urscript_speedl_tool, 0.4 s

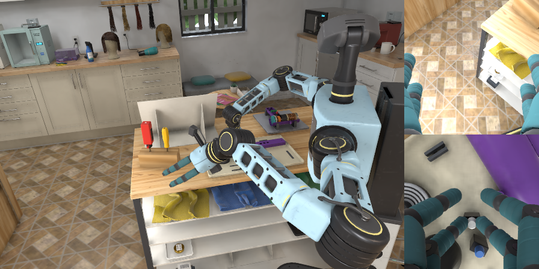R 129 740 1282, 13 93 35, 94 0 -35, 19, tips 19 -18 131, 19 17 131, -19 12 133, -19 -12 133. L -77 477 720, -63 61 49, 61 0 79, 112, tips 19 66 131, 19 -66 131, -19 -66 131, -19 66 131. Base. Camera 793, -3 46 89, 100 6 0

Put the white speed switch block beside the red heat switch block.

speedl(in_tool([0.016, -0.001, -0.039, 0.00, 0.00, 0.00]), a=5) # right
rq_move(212) # right
set_thumb([0.000, 0.000, 0.000]) # right
set_index([0.000, 0.000, 0.000]) # right
set_middle([0.000, 0.000, 0.000]) # right
set_ring([0.000, 0.000, 0.000]) # right
speedl(in_tool([0.000, 0.000, 0.000, 0.00, 0.00, 0.00]), a=5) # left
rq_move(0) # left
set_thumb([0.000, 0.000, 0.000]) # left
set_index([0.000, 0.000, 0.000]) # left
set_middle([0.000, 0.000, 0.000]) # left
set_ring([0.000, 0.000, 0.000]) # left
set_base([0.000, 0.000, 0.000])
